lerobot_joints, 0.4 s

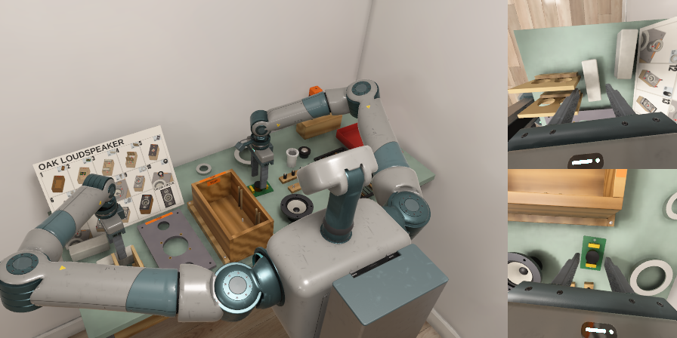R joints 103 26 -116 96 -80 70 -22, 626 -128 855, 0 0 -100, 100 -5 0, 61. L joints 110 67 -117 111 -86 79 -40, 532 423 883, 0 0 -100, 99 13 0, 65. Torso joints 635. Base. Camera -396 460 1990, 64 -36 -68, -47 -88 2
{"right_j1.pos": 103.3, "right_j2.pos": 26.3, "right_j3.pos": -115.5, "right_j4.pos": 96.0, "right_j5.pos": -79.6, "right_j6.pos": 69.7, "right_j7.pos": -22.1, "right_grip.pos": 48, "left_j1.pos": 109.7, "left_j2.pos": 66.6, "left_j3.pos": -116.5, "left_j4.pos": 111.0, "left_j5.pos": -85.8, "left_j6.pos": 79.4, "left_j7.pos": -40.4, "left_grip.pos": 51, "t1.pos": 635.1, "forward.pos": 0.0, "left.pos": 0.0, "turn_left.pos": 0.0}

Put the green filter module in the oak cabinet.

{"right_j1.pos": 101.0, "right_j2.pos": 25.8, "right_j3.pos": -117.5, "right_j4.pos": 95.6, "right_j5.pos": -81.9, "right_j6.pos": 66.4, "right_j7.pos": -21.4, "right_grip.pos": 41, "left_j1.pos": 109.7, "left_j2.pos": 66.6, "left_j3.pos": -116.5, "left_j4.pos": 111.1, "left_j5.pos": -85.8, "left_j6.pos": 79.4, "left_j7.pos": -40.4, "left_grip.pos": 51, "t1.pos": 635.1, "forward.pos": 0.0, "left.pos": 0.0, "turn_left.pos": 0.0}
